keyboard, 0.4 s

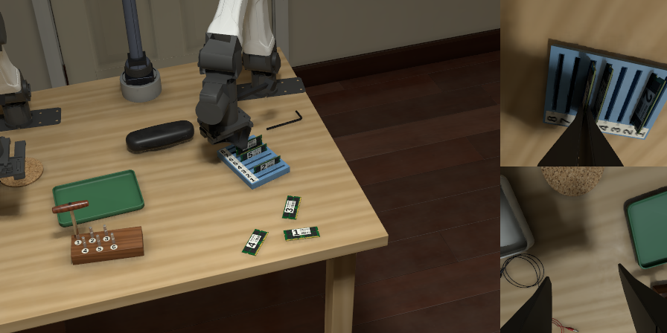R -546 1063 1282, -1 100 7, 98 -1 17, 75. L -60 1140 1442, 0 100 0, 56 0 -83, 3. Camera 1183, -3 64 77, 100 4 0

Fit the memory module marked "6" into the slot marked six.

L> f8 x3
